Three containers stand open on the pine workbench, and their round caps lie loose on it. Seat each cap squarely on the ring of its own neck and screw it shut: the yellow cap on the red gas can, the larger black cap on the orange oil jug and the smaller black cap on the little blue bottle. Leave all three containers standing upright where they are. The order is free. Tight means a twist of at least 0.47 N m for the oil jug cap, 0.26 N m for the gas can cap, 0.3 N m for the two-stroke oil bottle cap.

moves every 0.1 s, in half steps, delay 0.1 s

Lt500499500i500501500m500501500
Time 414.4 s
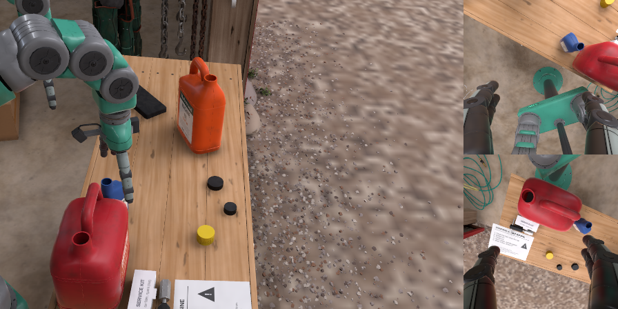C541 R460688445500600500457500590126t500425646i512574647m488574647e406622415 L403688518500600500543500410126t500575645i512426647m488426647e344625498

R522506515t500506500i500494500m500494500 L513512499496496500500t500494500i500506500m500506500
R556516540t500512500i500489500m500489500 L530532497489490504500t500488500i500512500m500512500
R584528561500502500500i500489500m500489500 L544550496482486505500t500488500i500512500m500512500
R596536570499502498500t500510499i500490499m500490499 L550556495479484507500t500490500i500511500m500511500
R598546573t500507500i500489500m500489500 L553560493476480506500t500493500i500511500m500511500
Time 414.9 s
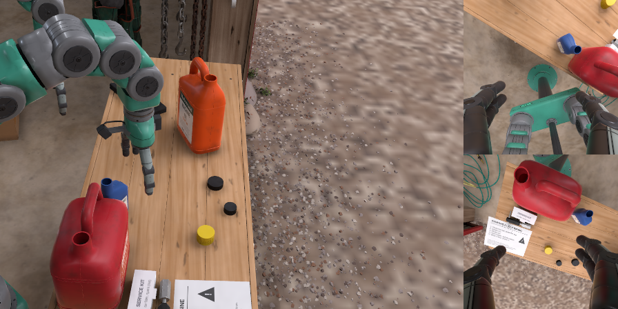C541 R478694458499600499458500591104t500439646i512560647m488560647e421625426 L413699517496599486553491415103t500561646i512441647m488441647e354630505

R599550575t500506500i500489500m500489500 L556568494474478507500t500495500i500510500m500510500
R595558575499498498500t500505500i500488500m500488500 L556570494475476509500t500495500i500504500m500504500
R592562575500498496500t500506500i500489500m500489500 L554572495475476512500t500494500i500504500m500504500
R589568574500498496500t500507500i500489500m500489500 L553574496473474513500t500501500
R585574574500496496500t500508500i500489500m500489500 L553576496473472513500t500492501i500511500m500511500
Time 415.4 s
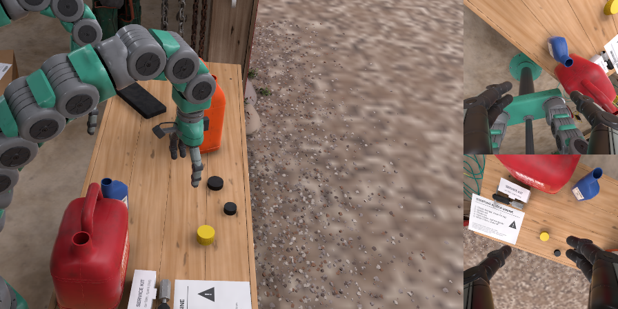C541 R502710478499600498457502590079t500448646i512544647m488544647e445637447 L427718515491592462572480433089t500555646i512449647m488449647e372645520

R580582574t500509500i500495500m500495500 L552574499473472513500t500499500i500501500m500501500
R575584573503494496500t500509500i500495500m500495500 L550574500474472515500t500494500i500504500m500504500
R569590571503494496500t500509500i500497500m500497500 L548578501475470516500t500500499i500496500m500496500
R564596570501494497500t500504500i500499500m500499500 L546580500474470519500
R557598569501494497500t500505499i500493499m500493499 L542580502474468519500
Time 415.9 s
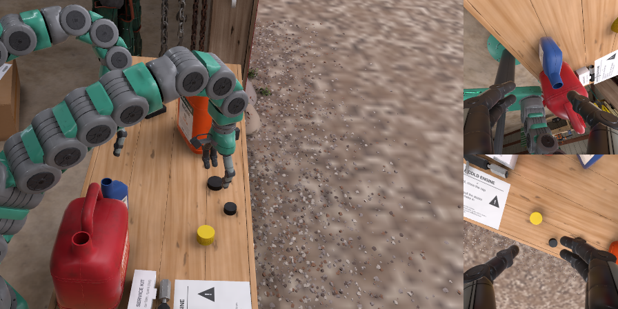C541 R520733497500600497452502588062t500459646i512538647m488538647e464657466 L440738514490579439589480460084t500551646i512451647m488451647e388666535

R554604568503492498500t500502500i500499500m500499500 L541584504473468522500
R547608563503492498500t500505499i500496499m500496499 L535580501476470523500
R540610560503494498500t500502500i500502500m500502500 L529580495478474526500
R526606547503496498500 L517564486484480525500
R514594524 L504548475491490521500
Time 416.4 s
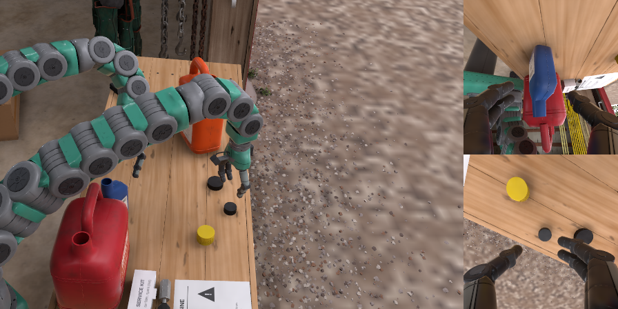C541 R530758511499600499448500585056t500462645i512536646m488536646e476680480 L447756513491564424598494483085t500552646i512450647m488450647e398690545

R505564509 L499526473496498514500
R499528503
L498502497
R500500500502498499500
hold
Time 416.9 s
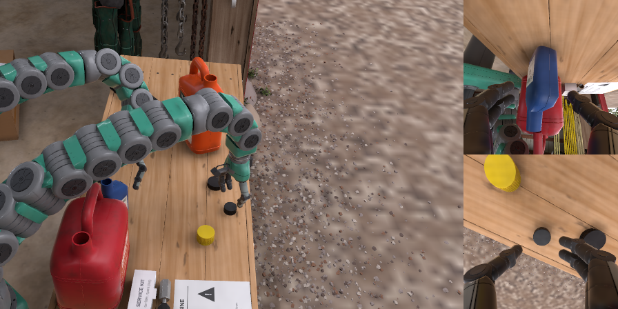C541 R530766512500600500447500585057t500462645i512536646m488536646e477683481 L447759510488562423599500484085t500552646i512450647m488450647e401693544

hold
hold
R498534501t500503500i500497500m500497500 L497516479
R498564501i500498500m500498500 L494530460
R497566499t500512498i500491499m500491499 L493532458
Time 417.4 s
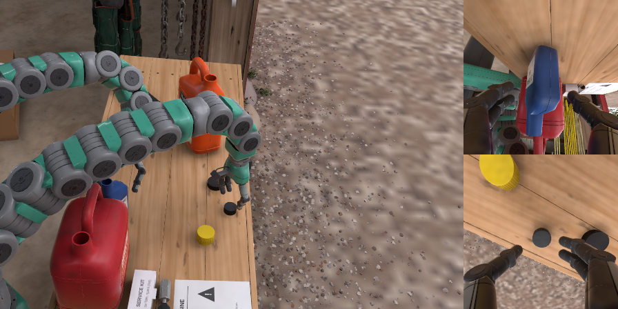C541 R530773512500600500447500585054t500464645i512535646m488535646e478686481 L446762505488562423599500484085t500552646i512450647m488450647e401693542

R500546500t500501500i500499500m500499500 L491526468
R500524500t500509498i500492499m500492499 L497514483
Rt500497501i500502501m500502501
hold
R500500500i500503501m500503501
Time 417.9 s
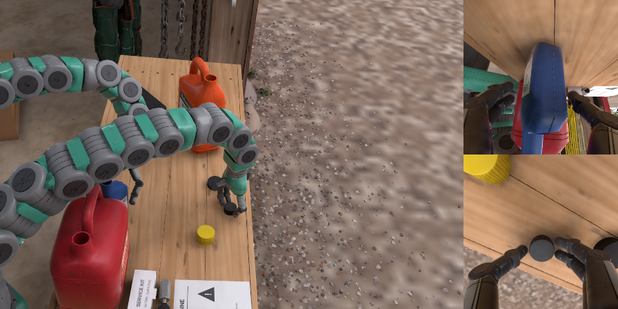C541 R530780512500600500447500585045t500469645i512531647m488531647e479688481 L445766501488562423599500484085t500552646i512450647m488450647e401692540

Rt500502501i500497500m500497500 Lt500495500i500502500m500502500
R500502500t500505500i500495500m500495500 Lt500490500i500508500m500508500
Ri500495500m500495500 Lt500487500i500511500m500511500
Rt500505500i500495500m500495500 L501498502i500511500m500511500
Rt500505500i500495500m500495500 Li500512500m500512500
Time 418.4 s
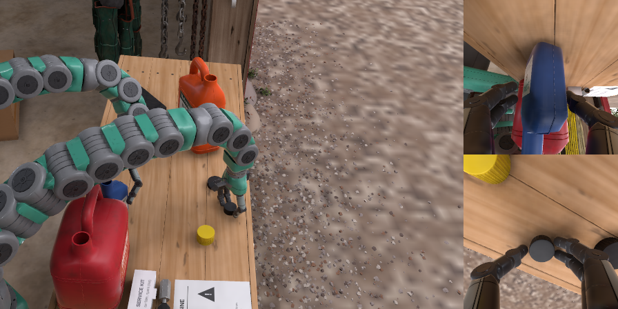C541 R530780512500600500447500585036t500473645i512527647m488527647e479689481 L445765501488562423599500484062t500540646i512460647m488460647e401692540

Rt500505500i500495500m500495500 L500500500t500496500i500511500m500511500
R500494500t500501500i500495500m500495500 Lt500496500i500505500m500505500
R501464502t500505499i500496499m500496499 Lt500495500i500505500m500499500
R497428504500498500500t500515495i500489497m500489497 Lt500495500
R472402511501486502500t500525490i500483494m500483494 Lt500499500i500501500m500502500
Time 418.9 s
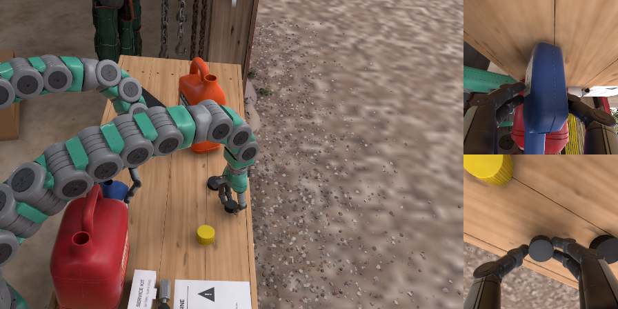C541 R530772512500600500447500584032t500475646i512524647m488524647e478685481 L445766501488562423599500484051t500535646i512469647m488465647e401692540

R444392522503474501500t500527488i500481493m500481493 Lt500490498i500508498m500511498
R420396529503464501500t500526489i500480493m500480493 Lt500481495i500515496m500518496
R404402526502458503500i500479493m500479493 Lt500477493i500518495m500520495
R394414520500454504500 Lt500481494i500514496m500516496
R389416514502452503500 Lt500483496i500513497m500515497
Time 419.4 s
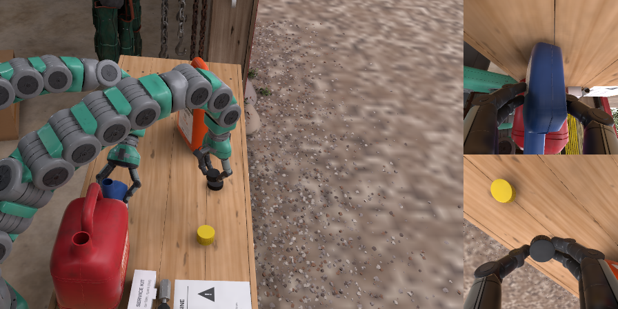C541 R509746518500600503423498563029t500477645i512524647m488523647e460663478 L445766501487562423599500484045t500532645i512472646m488468646e401693540

R384424505501450502500 Lt500486497i500511498m500513498
R381428496499450503500 Lt500488497i500510498m500512498
R378436486499450503500 Lt500489498i500509498m500511498
R375446478498450501500 Lt500490498i500508498m500510498
R372458464496448500500 Lt500491498
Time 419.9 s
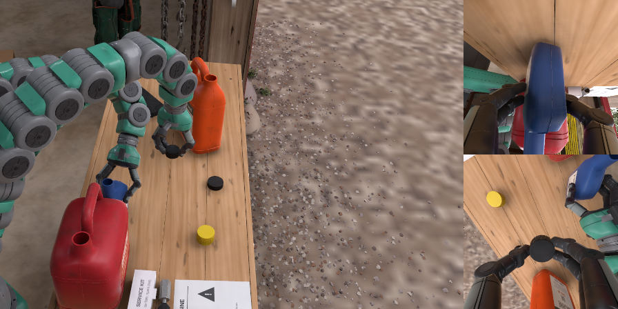C541 R474728515500600503402499519029t500477645i512524647m488523647e435644469 L445766501487562423599500484046t500532645i512471646m488468647e401693540

R374472456496448500500 Li500507498m500509498
R389502452496454500500 Li500507499
R405528452497462502500
R430534457497472502500
R455528468497482502500
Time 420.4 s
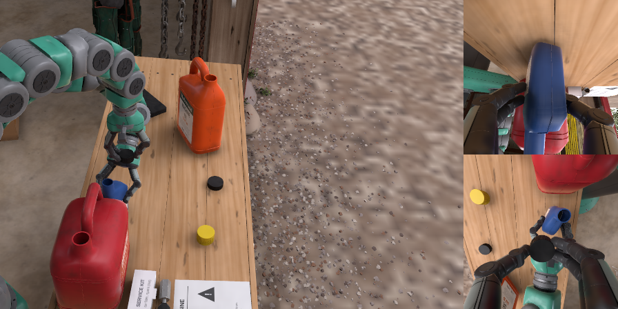C541 R451730504501600501401501486029t500477645i512524647m488523647e416637456 L445766501487562423599500484046t500532645i512471647m488468647e401693540

R477516483
hold
hold
R500500500500498500500
Lt500491499
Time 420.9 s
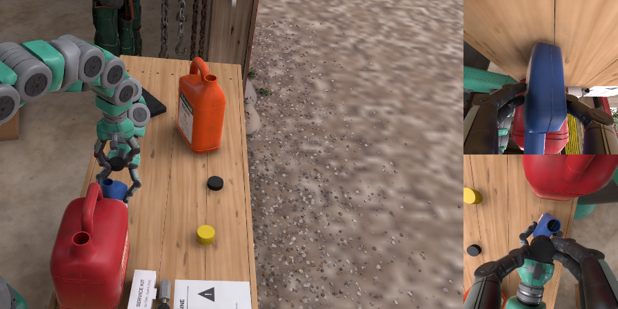C541 R448732501500600500402500482029t500477645i512524647m488523647e415637454 L445766501488562423599500484046t500532645i512471647m488468647e401693540

hold
Lm500508499
Lt500492498i500506499
hold
Lt500493499i500505499m500507499
R498502497
R486506478497500502500 Lt500493499
R474510462494500506500
R475518464494500506500
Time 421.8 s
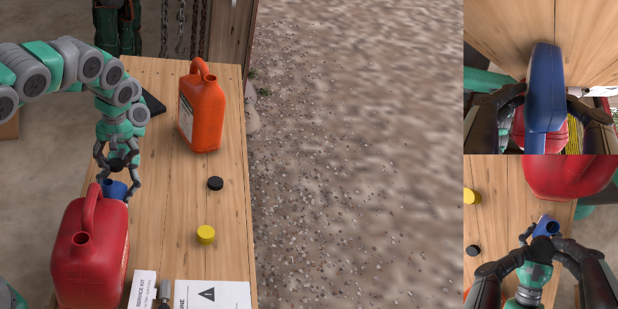C541 R445734497499600498402498482029t500477645i512524647m488523647e413637452 L445766501488562423599500484046t500533646i512471647m488468647e401693540

R485522477495500503500
R493522488
R497520495
R499516498
R500514500t500524490i500479492m500479492
